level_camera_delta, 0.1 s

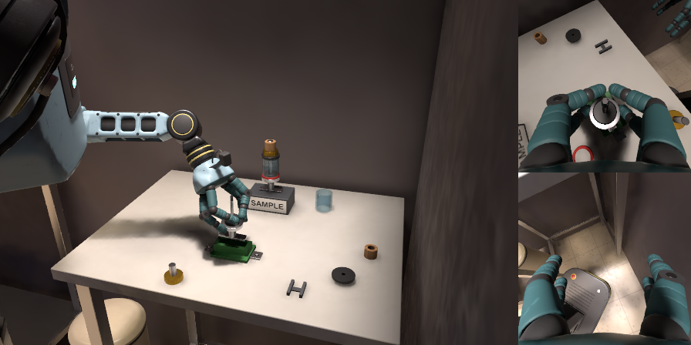R -4 583 381, 31 78 54, 76 14 -64, 112, tips 19 -66 131, 19 66 131, -19 66 131, -19 -66 131. L -58 450 748, 47 77 -43, -74 8 -67, 3, tips 19 13 127, 19 -6 125, -19 -27 131, -19 28 131. Base. Camera 1401, -1 42 91, 100 2 0

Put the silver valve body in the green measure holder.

R500500500 L498502500500502501499t500500500i500501500m500524491r500476491 B500500500
